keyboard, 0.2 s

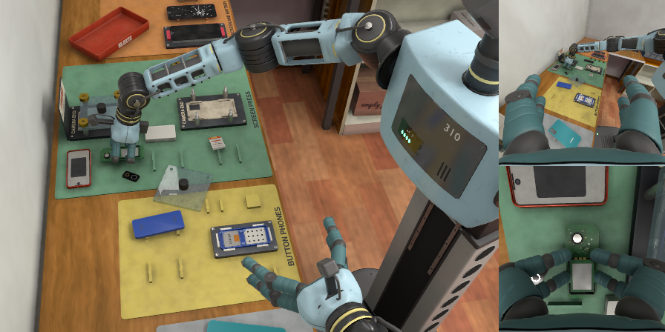R -282 1075 932, -27 96 -4, -17 0 98, 20, tips 19 -19 107, 19 17 107, -19 24 109, -19 -24 109. L 97 681 412, -41 28 87, 88 -13 46, 112, tips 19 66 131, 19 -66 131, -19 -66 131, -19 66 131. Base. Camera 1087, 4 76 64, 100 -5 0

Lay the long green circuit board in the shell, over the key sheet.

R> d1 r17 s2 x1
